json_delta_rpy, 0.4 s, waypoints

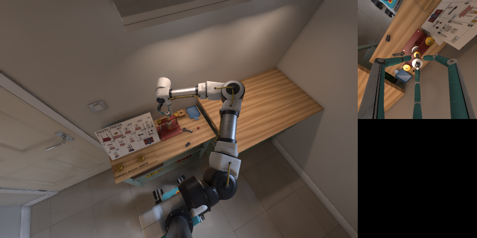R 578 -203 306, 1 0 -100, 99 15 1, 39, tips 0 -26 199, 22 13 200, -22 13 199. Camera 39 -37 1212, 44 -21 -87, -44 -90 0

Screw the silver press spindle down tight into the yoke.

{"arm": {"position": {"x": 0.4, "y": -0.3, "z": -0.7}, "rotation": {"roll": 0.2, "pitch": -0.1, "yaw": 64.7}, "grip": 0.23, "thumb": {"thumb_x": 0.0, "thumb_y": -0.8, "thumb_z": 0.2}, "index": {"index_x": 0.6, "index_y": 0.0, "index_z": -0.3}, "middle": {"middle_x": -0.8, "middle_y": -0.1, "middle_z": -0.1}}}
